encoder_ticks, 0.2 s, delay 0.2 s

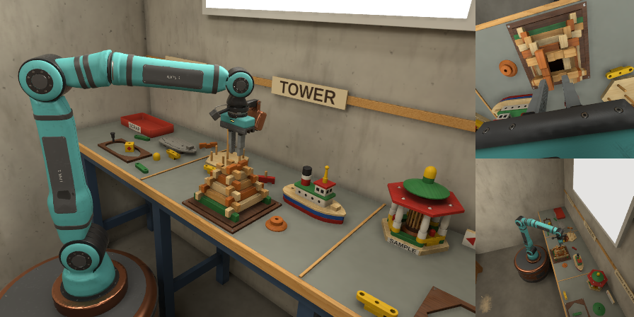R joints 15 -7 102 0 85 -40, 567 -140 203, -1 0 -100, -41 91 0, 26. Base. Camera 155 -1129 636, 36 85 -40, 93 -38 4
2223,1970,3213,2047,3012,1599,26,0,0,2048

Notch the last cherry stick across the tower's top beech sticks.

2095,1963,3182,2049,3051,1726,26,0,0,2048
